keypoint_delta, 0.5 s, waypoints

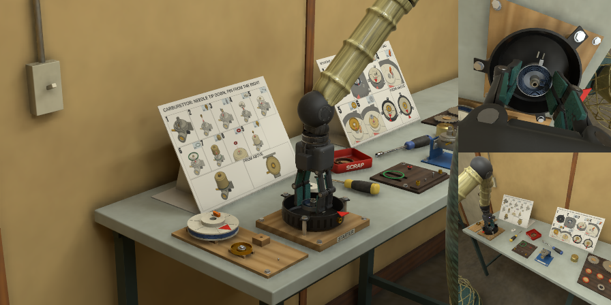R 198 738 1714, 0 100 0, 72 0 -69, 54. Camera 809, 0 34 94, 100 1 0

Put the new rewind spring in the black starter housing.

R500513500507500493493500506
